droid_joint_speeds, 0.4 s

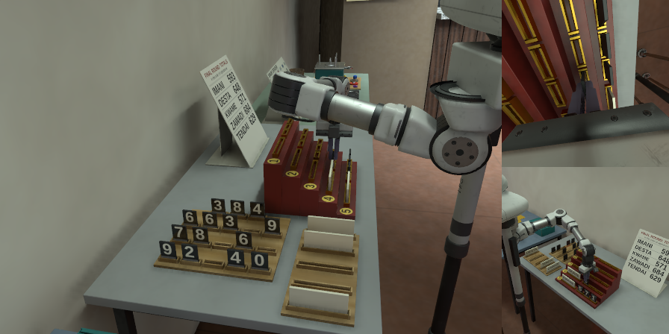R joints 21 101 100 103 81 77 -20, 397 -476 104, 0 0 -100, -98 21 0, 5. Torso joints 636. Base. Camera 627 780 664, 3 -90 -43, -100 -1 -4

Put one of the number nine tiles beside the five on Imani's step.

[-0.01, 0.03, -0.04, 0.00, -0.04, 0.03, 0.01, 0.85, 0.000, 0.000, 0.000, 0.000]
